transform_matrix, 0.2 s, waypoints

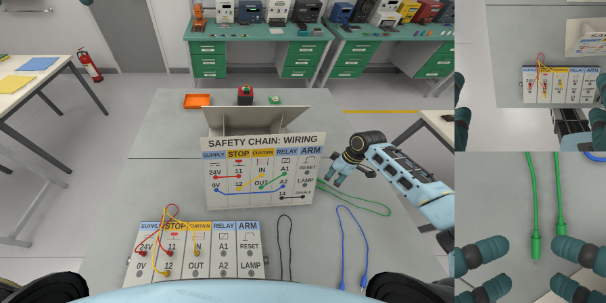R 464 -431 907, 0 0 -100, -75 66 0, 29, tips 19 -23 109, 19 23 109, -19 24 109, -19 -23 109. L 467 270 1469, 0 0 -100, 0 -100 0, 112, tips 19 66 131, 19 -66 131, -19 -66 131, -19 66 131. Base. Head 0 53. Camera 127 -1 1523, 60 0 -80, 0 -100 0
right matrix: -0.661 -0.750 -0.002 0.464 -0.750 0.661 -0.001 -0.431 0.002 0.001 -1.000 0.907; gripper: 0.029; thumb: 0.019 -0.023 0.109; index: 0.019 0.023 0.109; middle: -0.019 0.024 0.109; ring: -0.019 -0.023 0.109
left matrix: 1.000 0.000 0.000 0.467 0.000 -1.000 0.000 0.270 0.000 0.000 -1.000 1.469; gripper: 0.112; thumb: 0.019 0.066 0.131; index: 0.019 -0.066 0.131; middle: -0.019 -0.066 0.131; ring: -0.019 0.066 0.131
base: 0.000 0.000 0.000
head: 0.001 0.919

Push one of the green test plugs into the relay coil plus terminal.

right matrix: -0.697 -0.717 -0.004 0.465 -0.717 0.697 0.000 -0.434 0.003 0.003 -1.000 0.868; gripper: 0.022; thumb: 0.019 -0.019 0.109; index: 0.019 0.020 0.109; middle: -0.019 0.020 0.109; ring: -0.019 -0.020 0.109
left matrix: 1.000 0.000 -0.002 0.468 0.000 -1.000 0.000 0.270 -0.002 0.000 -1.000 1.469
